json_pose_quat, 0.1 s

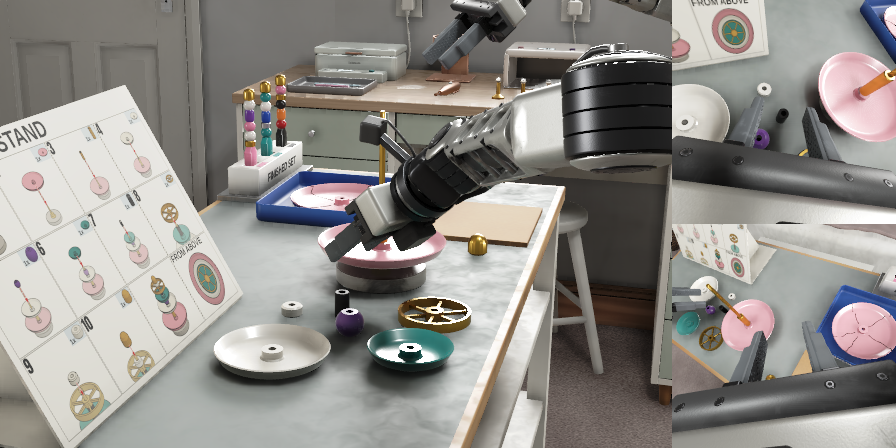R 505 -296 271, 64 42 -64, 55 -83 0, 42. L 564 58 100, 63 -44 -64, -57 -82 0, 46. Base. Camera 352 1195 484, 19 -94 -30, -98 -20 0
{"right": {"position": [0.505, -0.296, 0.271], "rotation": [0.122, -0.868, -0.261, -0.405], "gripper": 0.042}, "left": {"position": [0.564, 0.058, 0.100], "rotation": [0.129, 0.864, -0.271, 0.404], "gripper": 0.046}, "base": [0.000, 0.000, 0.000]}

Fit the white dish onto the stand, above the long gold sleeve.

{"right": {"position": [0.505, -0.296, 0.270], "rotation": [0.121, -0.868, -0.261, -0.405]}, "left": {"position": [0.575, 0.114, 0.088], "rotation": [0.109, 0.876, -0.229, 0.410]}}
